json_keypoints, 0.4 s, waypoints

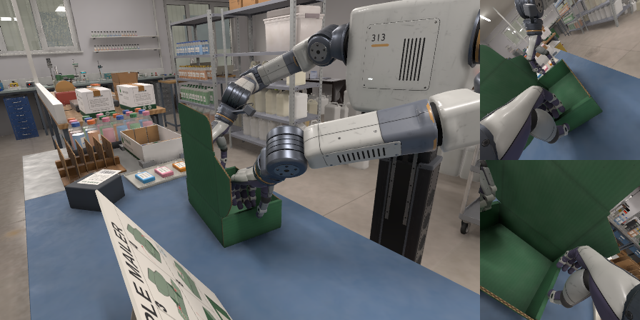R 425 -378 104, 0 1 -100, 98 -21 0, 48, tips 15 15 125, 21 78 126, 4 78 126, -12 79 122, -27 81 109. L 497 -140 86, -3 -16 -99, 28 95 -17, 20, tips 15 -28 124, 21 -66 126, 4 -59 119, -13 -67 122, -28 -69 109. Base. Camera 933 279 428, -64 -68 -35, -71 70 -5
{"right": {"points": [424.6, -379.9, 224.0, 392.0, -371.0, 104.0, 458.2, -385.5, 104.0], "thumb": [15.2, 15.2, 124.8], "index": [21.3, 77.9, 125.8], "middle": [3.9, 78.2, 125.7], "ring": [-12.4, 78.7, 121.8], "little": [-27.4, 81.1, 108.8]}, "left": {"points": [500.5, -120.4, 204.2, 502.3, -121.2, 82.6, 491.2, -158.8, 89.1], "thumb": [14.8, -27.8, 124.5], "index": [21.0, -65.8, 125.9], "middle": [4.5, -59.2, 118.7], "ring": [-12.7, -66.8, 121.6], "little": [-27.6, -69.1, 108.8]}, "base": [0.0, 0.0, 0.000]}

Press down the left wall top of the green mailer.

{"right": {"points": [429.3, -380.7, 221.5, 396.3, -371.6, 101.6, 462.7, -386.1, 101.5], "thumb": [15.3, 15.0, 124.8], "index": [21.2, 78.1, 125.8], "middle": [3.8, 78.1, 125.8], "ring": [-12.4, 78.6, 122.0], "little": [-27.4, 81.2, 108.7]}, "left": {"points": [503.9, -118.5, 185.4, 505.6, -112.9, 63.3, 492.8, -156.9, 69.9], "thumb": [14.7, -27.9, 124.5], "index": [21.1, -66.2, 125.0], "middle": [3.0, -72.4, 129.9], "ring": [-12.7, -66.7, 121.7], "little": [-27.5, -69.0, 108.8]}, "base": [0.0, 0.1, 0.000]}
